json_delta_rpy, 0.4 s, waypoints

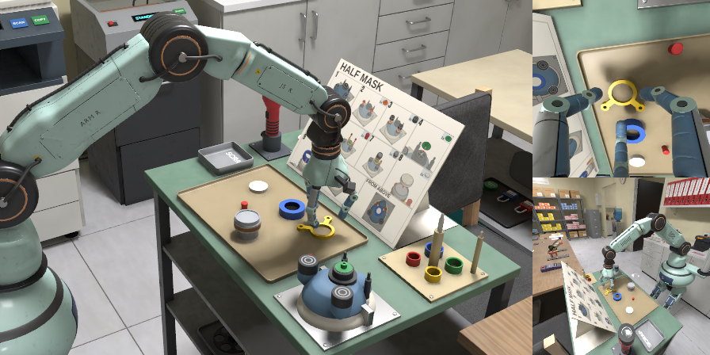R 595 -98 57, 5 -1 -100, -83 55 -4, 61, tips 0 -39 147, 33 19 147, -34 19 146. Base. Camera -190 -1086 896, 46 72 -52, 85 -52 3

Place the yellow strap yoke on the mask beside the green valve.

{"arm": {"position": {"x": 1.3, "y": 1.0, "z": -39.6}, "rotation": {"roll": 0.5, "pitch": 2.2, "yaw": 0.4}, "thumb": {"thumb_x": 0.0, "thumb_y": 0.6, "thumb_z": 0.0}, "index": {"index_x": -0.3, "index_y": -0.3, "index_z": 0.0}, "middle": {"middle_x": -0.1, "middle_y": -0.1, "middle_z": -0.1}}, "base": {"forward": -0.1, "left": 0.0, "turn_left": 0.0}}
